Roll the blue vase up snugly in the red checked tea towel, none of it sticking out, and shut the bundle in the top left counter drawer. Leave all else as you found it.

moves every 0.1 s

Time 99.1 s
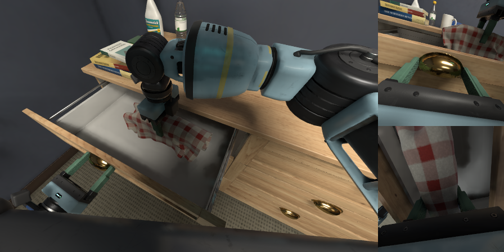C553 R483592317500600500545500589055e558536296 L433602296546500589589500454092e381584177 E504553

R502546504
R502546504
R502546504
R501545503e496522499
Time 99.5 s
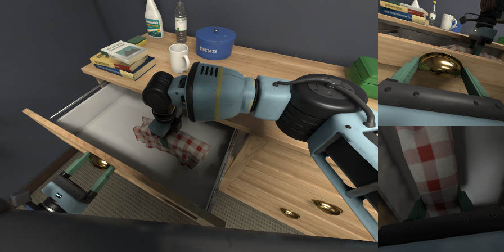C553 R484612318500600500545500589055e558548296 L433602296546500589589500454092e381583177 E504553

R499539500
R497533496
R494524489
R491515483
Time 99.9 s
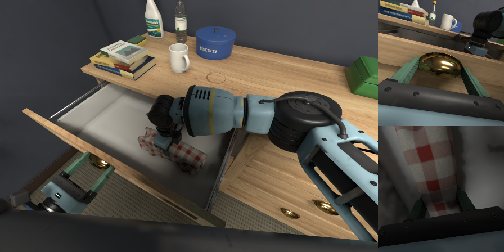C553 R483627316500600500545500589055e556556295 L433602296546500589589500454092e381583177 E504553

R490511481
R490511481
R491512483
R492513485
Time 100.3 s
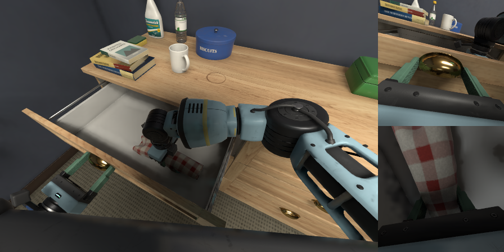C553 R479632308500600500545500589055e553559294 L433602296545500589589500455092e381583177 E504553

R494513488e493505498
R495512490
R496507494
hold
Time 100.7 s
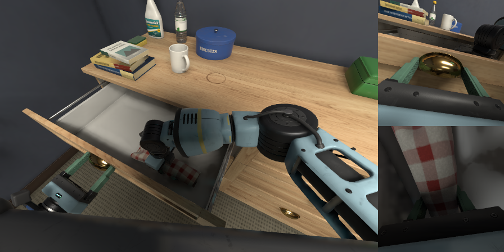C553 R477638304500600500545500589055e551562293 L433602296545500589589500455092e381583177 E504553

hold
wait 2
R500501500
R500503500
R500504500
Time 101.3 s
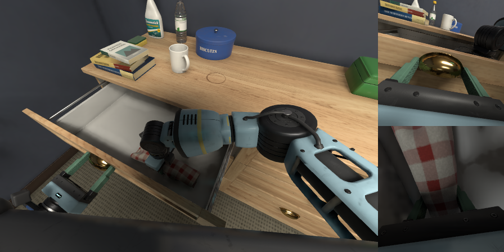C553 R477638304500600500545500589055e551562293 L433602296545500589589500455092e381583177 E504553

R499503500
R499503500
R500504500
R500499500 L500500500500500500500
